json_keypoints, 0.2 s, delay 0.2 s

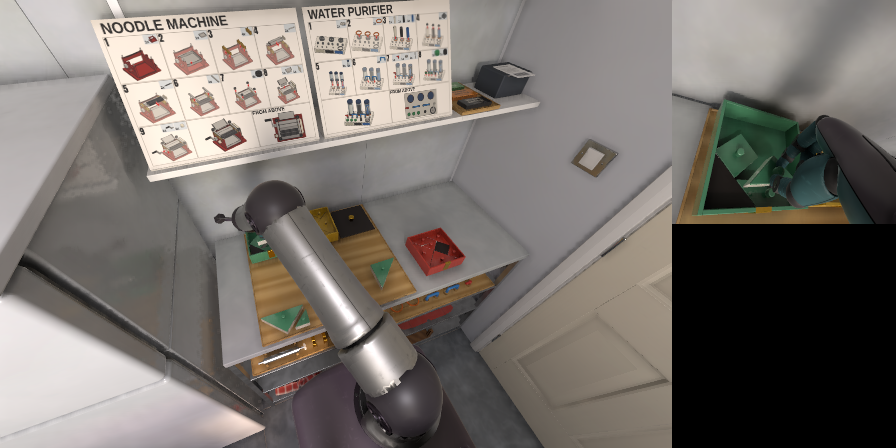R 711 162 940, 0 0 -100, 91 -41 0, 0, tips 15 36 125, 16 59 126, 6 43 69, -9 40 61, -21 40 56. Base. Camera 18 128 1697, 63 -23 -74, -34 -94 0
{"arm": {"points": [711.0, 162.0, 1059.6, 701.7, 166.2, 939.6, 720.3, 157.9, 939.6], "thumb": [15.3, 35.7, 124.5], "index": [15.6, 58.8, 125.8], "middle": [6.0, 43.5, 69.5], "ring": [-9.5, 40.4, 61.4], "little": [-21.3, 40.0, 55.6]}, "base": [0.0, 0.0, 0.000]}

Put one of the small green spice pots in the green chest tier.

{"arm": {"points": [728.0, 153.6, 1054.7, 719.2, 158.5, 934.7, 736.6, 148.6, 934.7], "thumb": [16.0, 40.5, 123.1], "index": [16.7, 54.9, 124.3], "middle": [6.0, 43.3, 69.1], "ring": [-9.5, 40.5, 61.2], "little": [-21.1, 40.1, 55.7]}, "base": [-0.2, 0.2, 0.000]}
